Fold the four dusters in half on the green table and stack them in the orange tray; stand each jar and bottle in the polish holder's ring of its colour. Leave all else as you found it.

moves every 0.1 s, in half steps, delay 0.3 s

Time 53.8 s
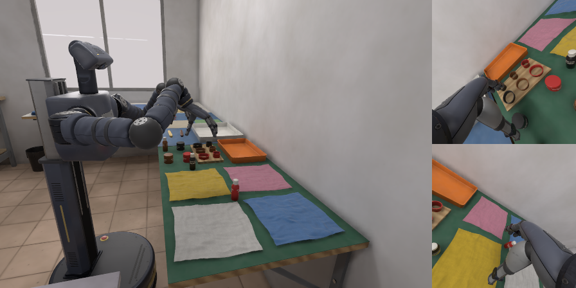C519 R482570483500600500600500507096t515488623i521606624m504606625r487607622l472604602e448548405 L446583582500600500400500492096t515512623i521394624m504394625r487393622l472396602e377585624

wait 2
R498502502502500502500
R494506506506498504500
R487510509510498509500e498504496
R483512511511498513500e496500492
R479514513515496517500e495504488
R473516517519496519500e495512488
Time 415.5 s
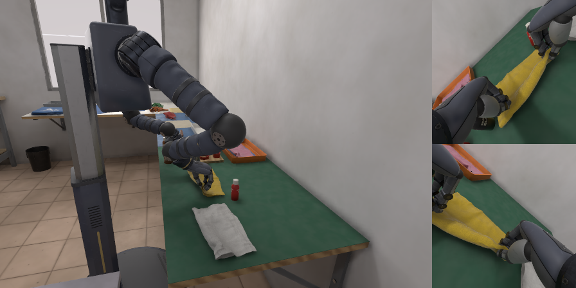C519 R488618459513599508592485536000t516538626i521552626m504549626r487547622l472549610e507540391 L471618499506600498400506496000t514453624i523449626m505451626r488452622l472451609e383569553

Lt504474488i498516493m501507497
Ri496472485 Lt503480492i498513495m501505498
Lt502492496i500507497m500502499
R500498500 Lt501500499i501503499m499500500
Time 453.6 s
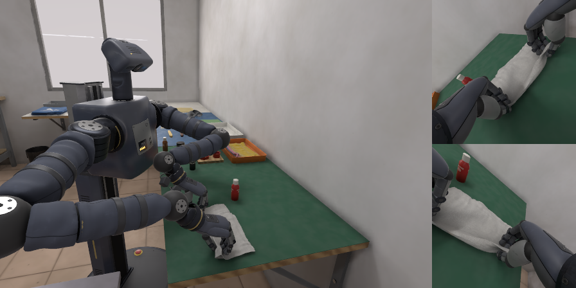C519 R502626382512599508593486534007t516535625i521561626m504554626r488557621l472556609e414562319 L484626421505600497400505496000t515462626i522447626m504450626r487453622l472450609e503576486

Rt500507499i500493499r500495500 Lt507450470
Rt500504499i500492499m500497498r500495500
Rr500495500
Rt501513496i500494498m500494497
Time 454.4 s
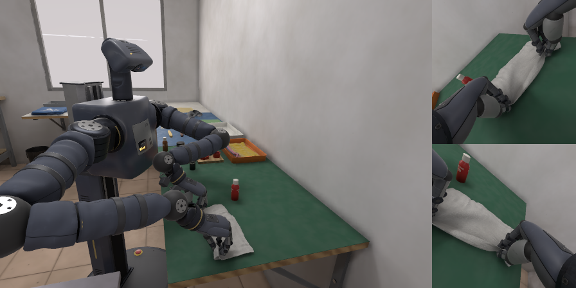C519 R502626382512599508593486534000t515536626i521550625m504552627r487548622l473549609e414562319 L483626421505600497400505496000t515461626i522448626m505451626r487453622l472451609e503577486

hold
hold
hold
R502496500 L502498502
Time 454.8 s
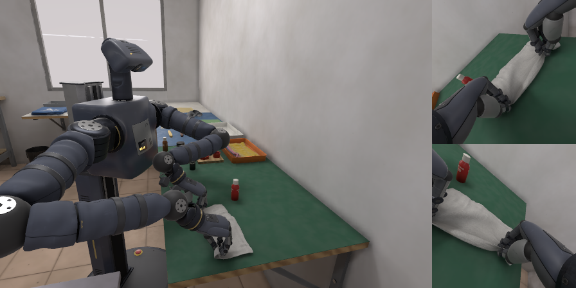C519 R502626382512599508593486534000t515539625i521552626m502552627r487547622l473549609e414562319 L483626421505600497400505496000t515461626i522448626m505451626r487453622l472451609e503577486

R504490501 L504492501
R504486501 L505484503
R504482501 L505480503e507482505
R504478501 L505478503e507478503
R504478501i497472486 L504476501e506476501
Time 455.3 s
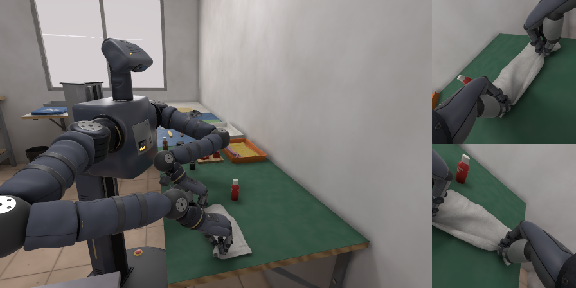C519 R503624382511599508593487534000t515541625i521553626m503549626r487547622l473549609e414561319 L484624422505600497400505496000t515459626i523447626m505451626r487453622l472451609e503576487

R504480501 L504476501e507478503
R504482501 L507480503e505482503
R502484502 L507482503e505486505
R502486502 L504486501e502488502
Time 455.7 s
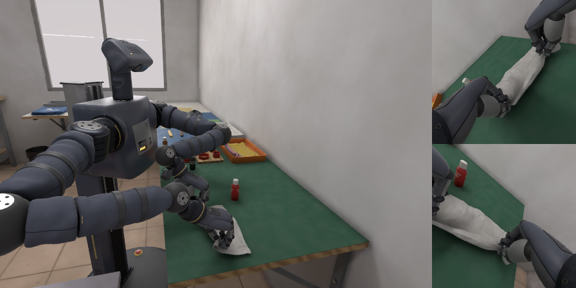C519 R504619382512599508593486534000t516541625i522553626m503548626r487547622l473549609e415560319 L485619422505600497400505496000t515459626i523447626m505451626r487453622l472451609e505571487

R502492502 L502492502
hold
hold
hold
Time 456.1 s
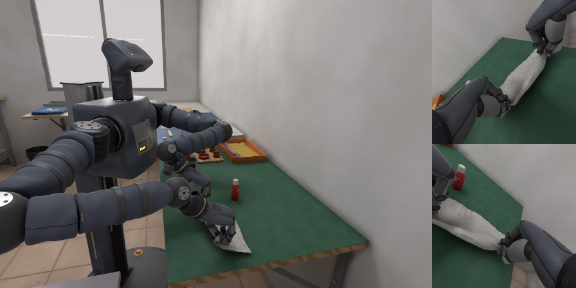C519 R504617382512599508593486534000t516541625i522553626m503548626r487547622l473549609e415560319 L486616422505600497400505496000t515459626i523447626m505451626r487453622l472451609e505568488

R506492501500500502500 L504490501
R515482501499500504500 L511480502
R519476502499502504500 L517474505e509468512
R519472504499502506500 L520472506500502500500e508448511
R517470505499504506500 L520470506e509440514
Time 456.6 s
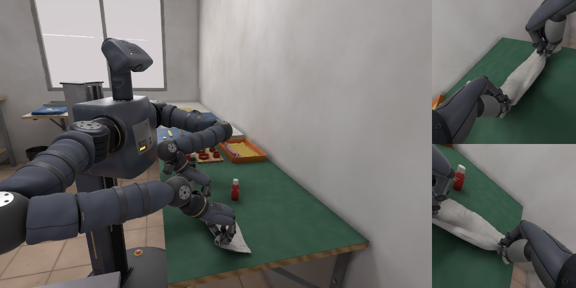C519 R506615382510599508593488534000t516541625i522553626m503548626r487547622l473549609e417559319 L487614422505600497400505496000t515459626i523447626m505451626r487453622l472451609e506567488

R517466503497504505500 L522468506500502500500e508440517
R517464503497504505500 L524464507500502500500e504438520
R515462505499506504500 L526464507500504500500e503436524
R509460506500508502500 L528462508e499436525
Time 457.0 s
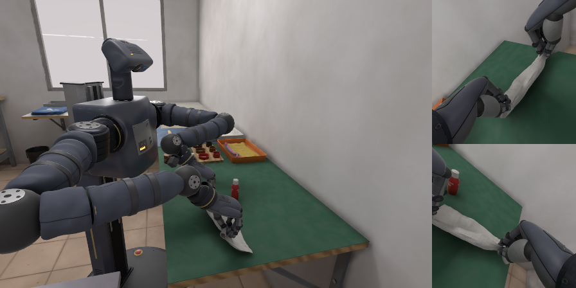C519 R509609383506600507594492532000t516541625i522553626m503548626r487547622l473549609e422557320 L491609423505600497400505497000t515459626i523447626m505451626r487453622l472451609e508555491

R505456505500508500500 L531460510500504500500e498440531
R502454508500508500500 L531460510500506500500e499454535
R500450508500510498500 L533458512500508500500
R500448510499512496500 L536458515500510498500
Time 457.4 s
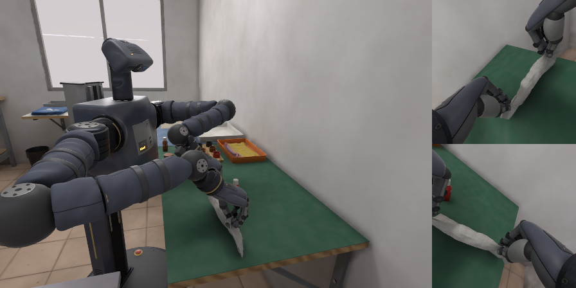C519 R512599384504600506596494526000t516541625i522553626m503548626r487547622l473549609e426555321 L498599425505600497400505500000t515459626i523447626m505451626r487453622l472451609e508541497

R500448512499514496500 L536460515499512496500
R499454513500514498500 L536460515499512496500
R500458510499514496500 L536460515499512496500
R500464512499516496500 L533462513499514496500
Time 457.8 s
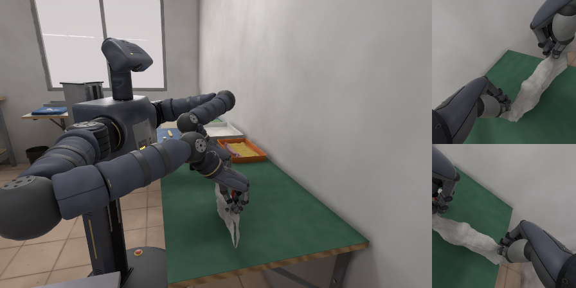C519 R512588386507600505598492518000t516541625i522553627m503548626r487547622l473549609e429552322 L506590428507600497401507508000t515459626i523447626m505451626r487453622l472451609e508535506

R499468515500516498500 L531466512499516496500
R499470513500516498500 L531468512499516496500
R500472512499518496500 L529468512499518496500
R501476514499518496500 L527468513499518496500
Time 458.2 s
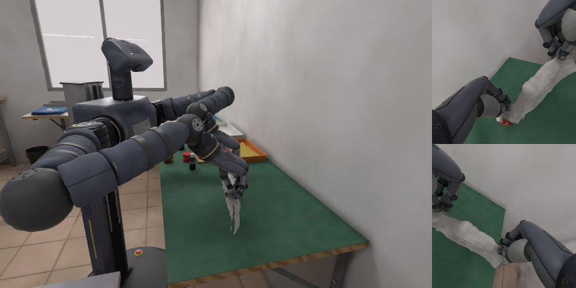C519 R512581388509599504599490507000t516541625i522553627m503548626r487547622l473549609e433549323 L513583431509600496402509517000t515459625i523448626m505451626r487453622l472451609e507533516

R499478515499516496500e523478512 L527472511499518496500
R499480513499516496500 L526476509499520496500
R499484513500516498500 L524480507499520496500
R499486513500514498500 L521484504500516498500
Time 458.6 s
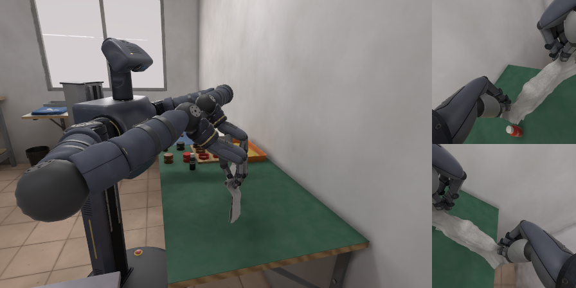C519 R512574391513599502599487493000t516541625i522553627m503548626r487547622l473549609e438546325 L520575434511599494406512531000t515459625i523448626m505451626r487453622l472451609e506532525

R498486509499514496500 L519486502500516498500
R498488509500514498500 L519486502499516496500
R496490509500512498500 L517488503497514496500
R496492509498512498500 L515490501498512498500
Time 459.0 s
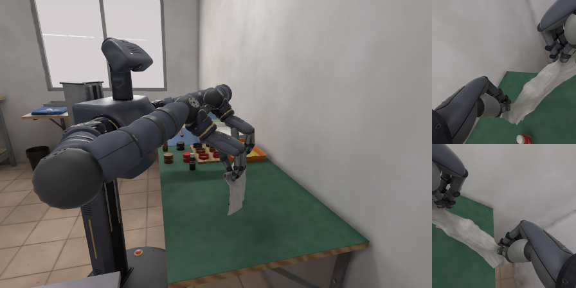C519 R512571393515599500597485483000t516541625i522553627m503548626r487547622l473549609e443543328 L525572435512599492411514542000t515459625i523448626m505451626r487453622l472451609e505533530

R497494507498512498500 L515492501500512498500
R499496506500510498500 L513494501500510498500
R499496504500508498500 L510496500498508498500
hold
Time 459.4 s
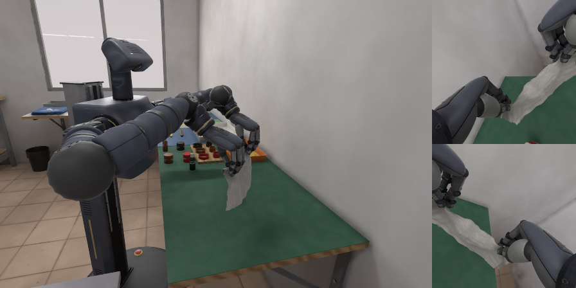C519 R511569395517599497595483472000t516541625i522553627m503548626r487547622l473549609e447540330 L529569435513599490417516553000t514459625i523448626m505451626r487453622l472451609e505534534

R498498500 L502498500500502500500
hold
hold
hold
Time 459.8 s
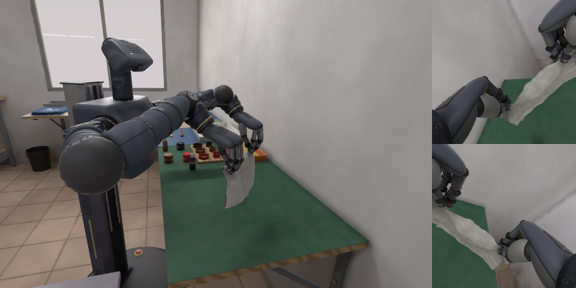C519 R511568396517598496593482469000t516541625i522553627m503548626r487547622l473549609e448540331 L530568435513598488419517556000t514459625i523448626m505451626r487453622l472451609e504535535

hold
hold
hold
hold
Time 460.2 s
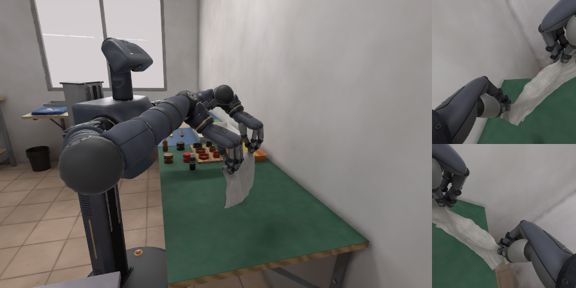C519 R511568396517598496593482469000t516541625i522553627m503548626r487547622l473549609e448540331 L530568435513598489419517556000t514459625i523448626m505451626r487453622l472451609e505535535

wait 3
B500500504
B500500513
B500500525
R501500504 L501500504 B500500537
L501500506 B500500548
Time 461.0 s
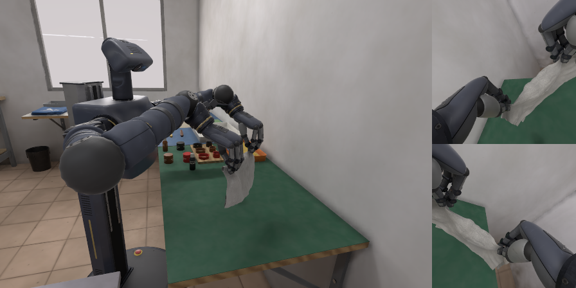C519 R513568398517598497594483471000t516541625i522553627m503548626r487547622l473549609e450540332 L531568438513598489417517554000t514459625i523448626m505451626r487453622l472451609e503535536

R501500504 B500500557
L498500502 B500500563
L498500502 B500500569
B500500573
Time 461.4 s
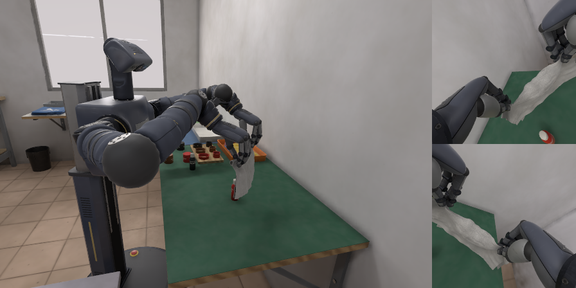C519 R520569414518598499597483484000t516541625i522553627m503548626r487547622l473549609e468540341 L533568456515598491411517543000t515459625i523448626m505451626r487453622l472451609e491535550

R500498502 B500500576
B500500576
B500500575
R498500500 Li495528485 B500500571
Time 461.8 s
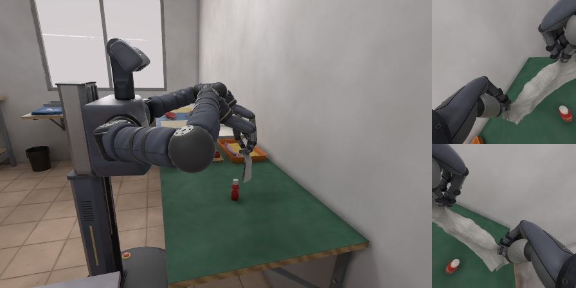C519 R528568446517598504598483509000t516542625i522553627m503548626r487547622l473549609e493540359 L530568489516598495403517519000t514458625i523449626m505451626r487453622l472451609e469535569

B500500566
B500500559
Lt508456472 B500500551
Lt508463475 B500500541
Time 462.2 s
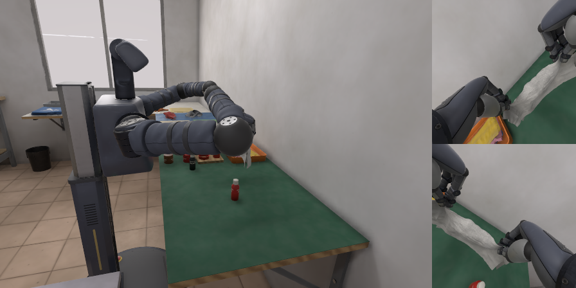C519 R528568470516598507595483527000t516542625i522553627m503548626r487547622l473549609e513540382 L522568513517598498401517500000t514456625i522449626m505450626r487453622l472451609e444535581

B500500531
R500500496t506545472 L502500497 B500500519
hold
L502500497
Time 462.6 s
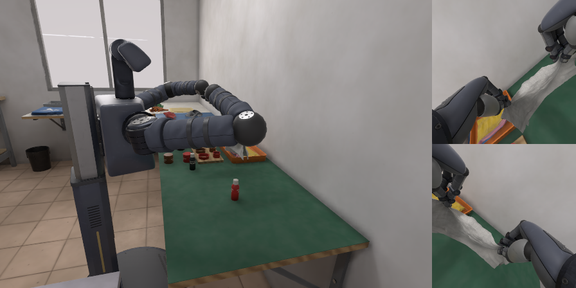C519 R525568487515598509590483539000t516542625i522553627m503548626r487547622l473549609e522540397 L513568529517598500402517487000t513450623i522451625m505447628r487453622l472451609e427535586

R502500497
hold
hold
hold
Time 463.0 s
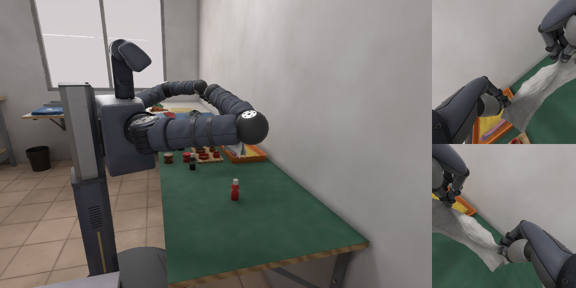C519 R525569488515598509590483541000t516542625i522553627m503548626r487547622l473549609e523540398 L513568530517598500402517486000t513450623i522451625m505447628r487453622l472451609e426535586

hold
hold
hold
hold
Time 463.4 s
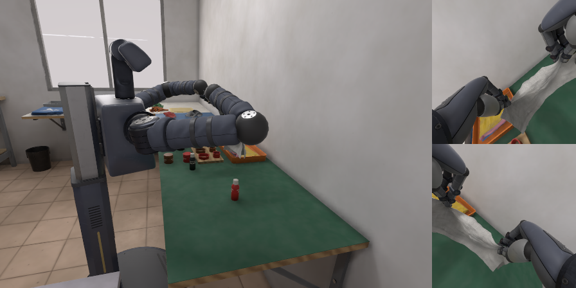C519 R525569488515598509590483541000t516542625i522553627m503548626r487547622l473549609e523540398 L513568530517598500402517486000t513450623i522451625m505447628r487453622l472451609e426535586

hold
hold
hold
hold
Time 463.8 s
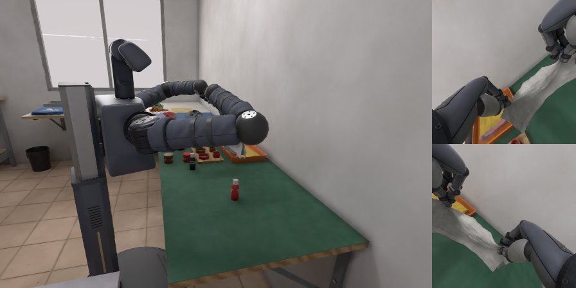C519 R525569488515598509590483541000t516542625i522553627m503548626r487547622l473549609e523540398 L513568530517598500402517486000t513450623i522451625m505447628r487453622l472451609e426535586

R495500516 L495500516
R489502533499500502500 L490500532
R484502546 L488500544499500502500
R484502551499500502500 L485502552
R486504555 L484502554499500502500
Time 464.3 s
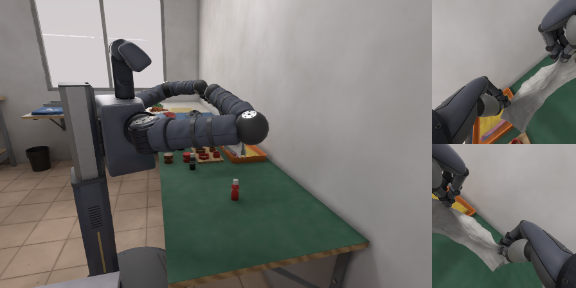C519 R525569490515598509590483540000t516542625i522553627m503548626r487547622l473549609e524539402 L512568532517598501402517486000t513450623i522451625m505447628r487453622l472451609e423536588

R487506557499500502500 L486500555498500503500
R485508563499498502500e502490567 L485500561
R485508568501498503500 L486502566501500503500
R487508569501500503500 L487504569501500503500e459508515
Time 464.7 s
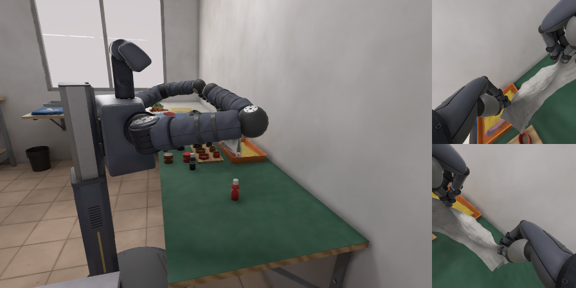C519 R521569502513599508590484541000t516542625i522553627m503548626r487547622l473549609e526538416 L509569543516599500402516486000t513450623i522451625m505447628r487453622l472451609e415538592

R490512571498500503500 L488502570498498503500e460506513
R493512575498498503500 L492502572498498503500e466506510
R494512576501498503500 L495506574
R495514579501498503500 L495508579501498503500
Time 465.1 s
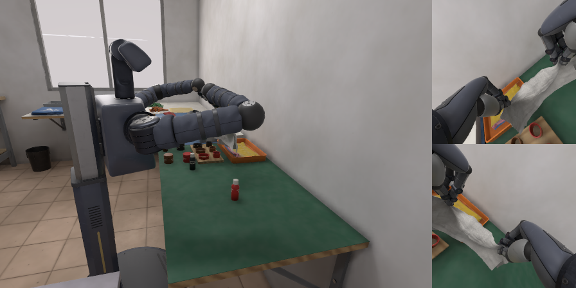C519 R518572517511599507590487541000t516542625i522553627m503548626r487547622l473549609e525537432 L506569558514599499402513486000t513450623i522452625m505447628r487453622l472451609e406540596

R496516581501496503500 L494506580498496503500
R497518580499494502500 L495510579498494503500
R500522574499494502500e477508561 L496512577
R501522568501496503500e478508552 L498512569501496503500
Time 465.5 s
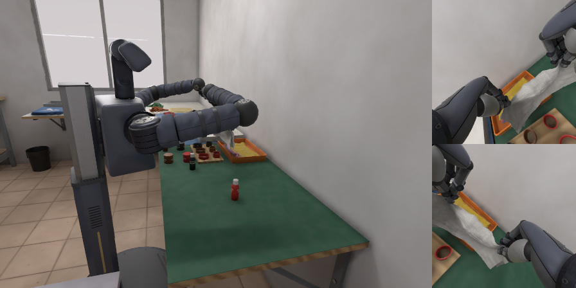C519 R517575536508599507590490543000t516542625i522553627m503548626r487547622l473549609e522539448 L504571577511599498402511484000t513450623i522452625m505447628r487453622l472451609e400543597

R504522560501498503500e479512546 L501514561500496504500
R508524549501498503500e483514536 L502518550
R512528538501498503500 L508520542498498503500
R522530529500500504500 L519524535
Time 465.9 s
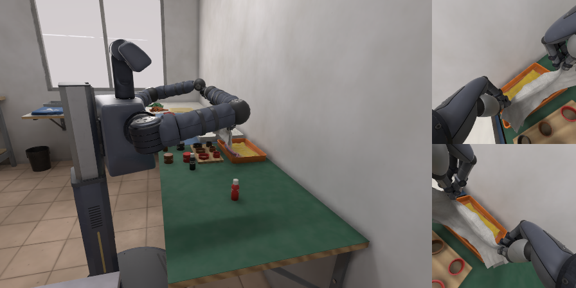C519 R517579550506600506589492546000t516542625i522553627m503548626r487547622l473549609e516541460 L504573591509600498402508481000t513450623i522452625m505447628r487453622l472451609e398545598

R531530526 L529526526500500504500
R535530519501500503500 L532528521
R533526515501500503500 L532524517501500503500
R519516507 L518514509
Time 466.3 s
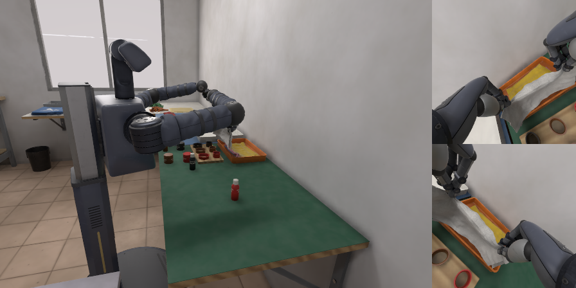C519 R520586559503600505588495546000t516542625i522553627m503548626r487547622l473549609e514545466 L506579600506600497402506480000t513450623i522451625m505447628r487453622l472451609e403547597

hold
L498498499
hold
hold
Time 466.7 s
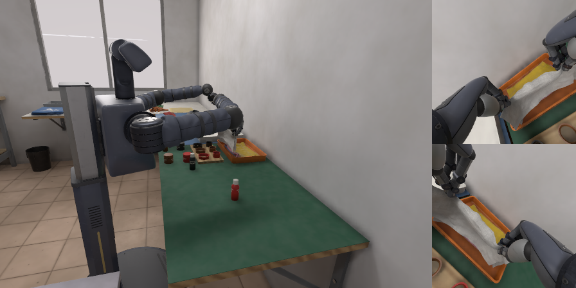C519 R526591562501600505588497546000t516542625i522553627m503548626r487547622l473549609e513548467 L512583603504600497402503480000t513450623i522452625m505447628r487453622l472451609e407549596

R503500499
hold
R501498498
hold
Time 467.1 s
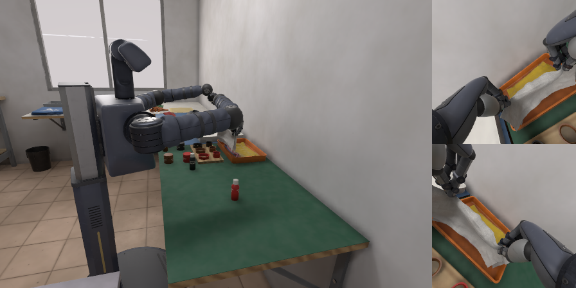C519 R525590562501600505588496547000t516542625i522553627m503548626r487547622l473549609e513548467 L512583603504600497402504480000t513450623i522452625m505447628r487453622l472451609e407549596

hold
hold
R500500500
hold
R500500500
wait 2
R504504500 L503504502
R508506502 L508508502
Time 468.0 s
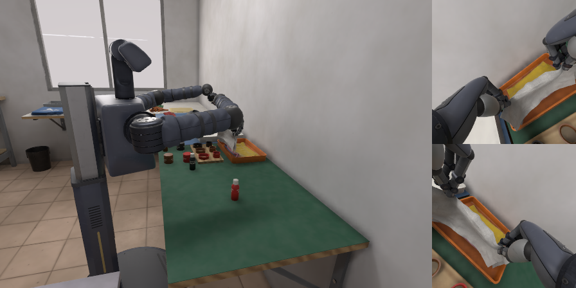C519 R526590562501600505588496546000t516542625i522553627m503548626r487547622l473549609e514548467 L512583603504600497402504480000t513450623i522452625m505447628r487453622l472451609e407549596

R511508502 L512512503e511500497
R512510503 L514514504e514500497
R512512503 L514516504e516500496
R512514503 L514516504
R514512504 L517514503
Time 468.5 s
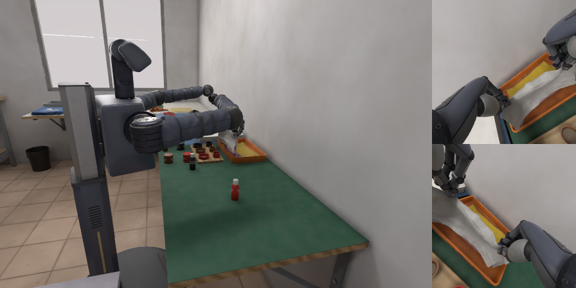C519 R528592562501600505588496547000t516542625i522553627m503548626r487547622l473549609e513548467 L514585604504600497402504480000t513450623i522452625m505447628r487453622l472451609e409549596

R516512505 L519518504
R516514505 L518520506
R517514503 L519518504
R517514503 L520518505
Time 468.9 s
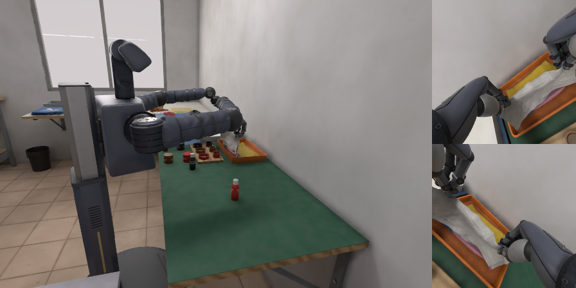C519 R531595563501600505588496547000t516542625i522553627m503548626r487547622l473549609e513551468 L517588605504600497402504480000t513450623i522452625m505447628r487453622l472451609e413550594

R519516504 L520520505
R519516504 L523520504
R519516504 L522520506
R518516506499500497500 L522520506499500497500
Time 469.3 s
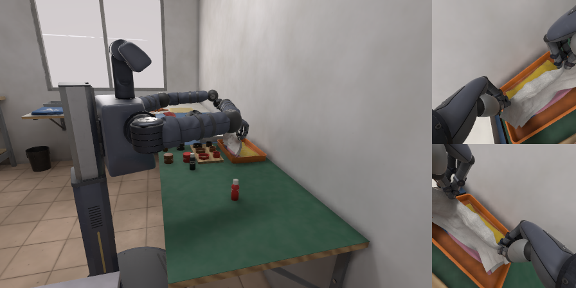C519 R534598564501600505588497547000t516542625i522553627m503548626r487547622l473549609e513553469 L521593606504600497402504480000t513450623i522452625m505447628r487453622l472451609e418552593

R519518504500500496500 L522522506500500496500
R518518506 L522522506502500497500
R520516505502500497500e497500505 L522522506502500497500
R520516505e496500507 L522522506502500497500
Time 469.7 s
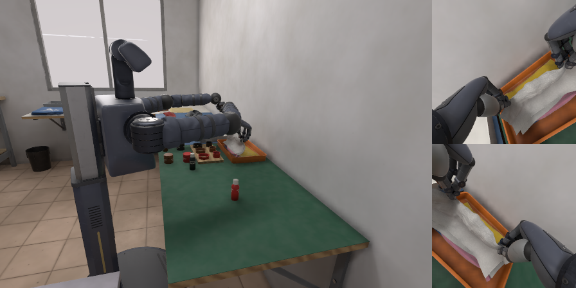C519 R539602565503600505588495547000t516542625i522553627m503548626r487547622l473549609e512555470 L527598608506600497402505480000t513450623i522452625m505447628r487453622l472451609e422555590

R519516504502500497500 L522520506502498497500
R516518505500500496500 L522520506500498496500
R517516503500500496500 L522520506500500496500
R516518505 L520522505502500497500
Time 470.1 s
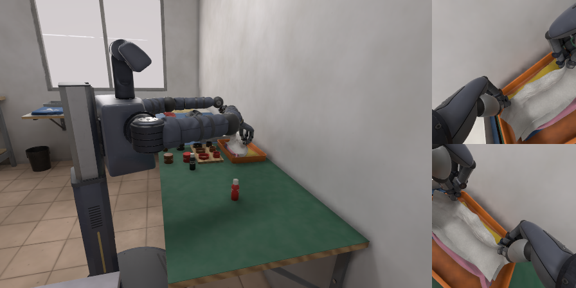C519 R543606567504600506588493546000t516542625i522553627m503548626r487547622l473549609e511556471 L532603609508600498402507480000t513450623i522452625m505447628r487453622l472451609e427558588

R516518505502500497500 L521520503502500497500
R517516503 L519520504502500497500
R517516503502500497500 L519520504500500496500
R514516504500500496500 L518518506
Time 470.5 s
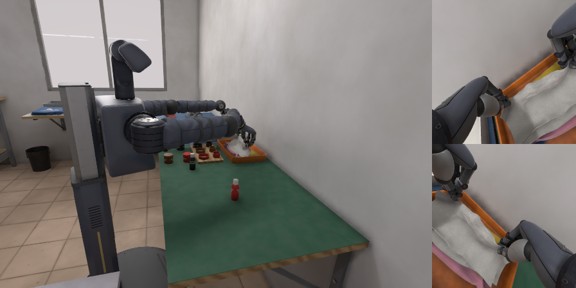C519 R547610568508599507588490546000t516542625i522553627m503548626r487547622l473549609e509559473 L537608610511599499403510480000t513450623i522452625m505447628r487453622l472451609e432561584

R511516504500500496500 L516520505502500497500
R511514504502500497500 L514520504502500497500
R511514502502500497500 L511518504500500496500
R509514501500500496500 L511516502500500496500
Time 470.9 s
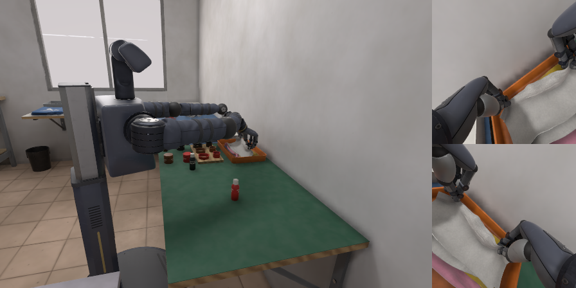C519 R551613569510599507588488546000t516542625i522553627m503548626r487547622l473549609e508561474 L541612611513599499403512480000t513450623i522452625m505447628r487453622l472451609e437564581

R506514501500500496500 L508516502502500497500
R504514500502500497500 L508514502502500497500
R504512500502500497500 L508512502
L504508500501498498500
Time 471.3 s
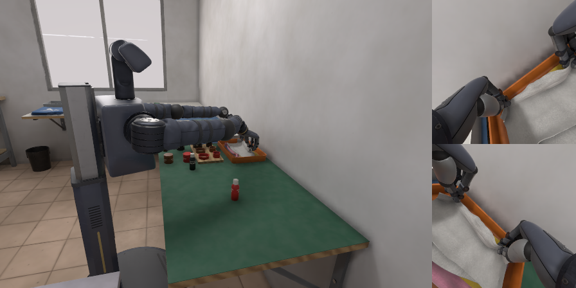C519 R553616569513599508587485546000t516542625i522553627m503548626r487547622l473549609e507563475 L543616612516599500403515480000t513450623i522452625m505447628r487453622l472451609e439567578

hold
hold
hold
R500500500
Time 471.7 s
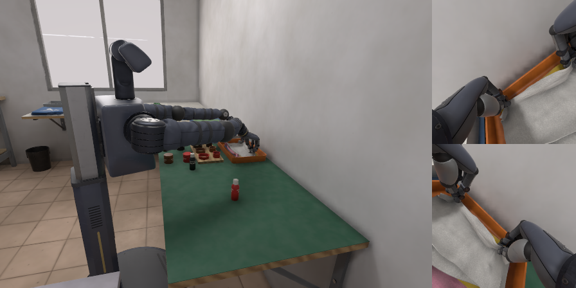C519 R554619569515599509587483546000t516542625i522553627m503548626r487547622l473549609e507564475 L545618612517598501404517480000t513450623i522452625m505447628r487453622l472451609e440568577

hold
R498502499499500502500 L499500502499500502500
R498504499498500503500 L497502501498500503500
R497504498499500506500 L497504498499500506500
R497504498499500506500 L497504498499500506500
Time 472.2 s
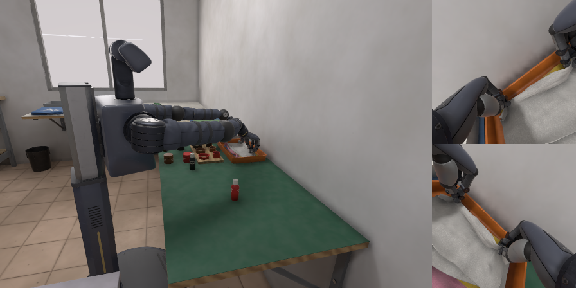C519 R554619569514599509587483546000t516542625i522553627m503548626r487547622l473549609e507564475 L544618612517598501404517480000t513450623i522452625m505447628r487453622l472451609e441568576

R498504499500500504500 L498504499499500506500
hold
hold
hold
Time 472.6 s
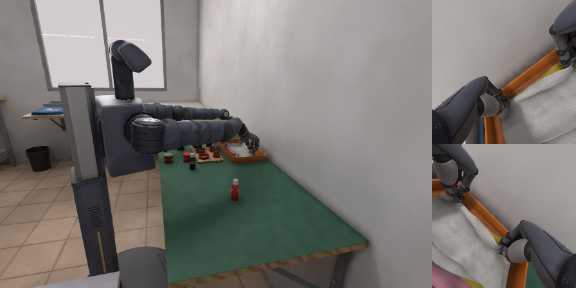C519 R553619569510599508588487546000t516542625i522553627m503548626r487547622l473549609e506565476 L544619612513599499403513480000t513450623i522452625m505447628r487453622l472451609e443567574

hold
hold
R498500499
hold
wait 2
